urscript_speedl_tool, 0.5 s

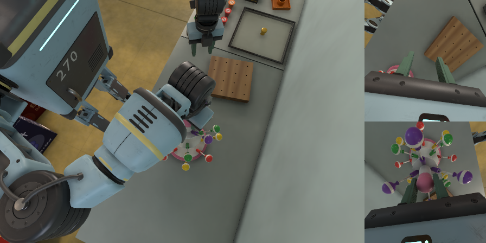R 13 539 182, -1 100 0, -75 -1 66, 35. L 67 597 472, -1 100 0, 98 1 18, 50. Base. Camera 1609, -1 95 32, 100 1 0

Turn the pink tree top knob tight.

speedl(in_tool([0.002, -0.001, 0.001, -0.01, -0.01, 2.03]), a=5) # right
rq_move(186) # right
speedl(in_tool([0.000, 0.000, 0.000, 0.00, 0.00, 0.00]), a=5) # left
rq_move(138) # left
set_base([0.000, 0.000, 0.000])
